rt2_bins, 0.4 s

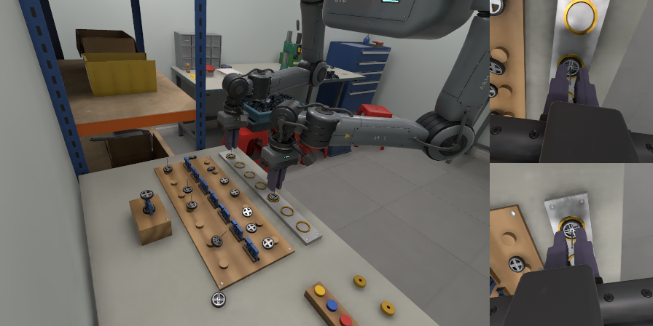R 285 -235 51, 0 0 -100, -100 1 0, 12. L 287 21 50, 0 0 -100, -100 1 0, 12. Base. Camera 702 441 481, -49 -69 -53, -84 53 9

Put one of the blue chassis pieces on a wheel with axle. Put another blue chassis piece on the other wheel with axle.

0 147 128 142 128 128 128 202 148 128 142 128 128 128 202 128 128 128
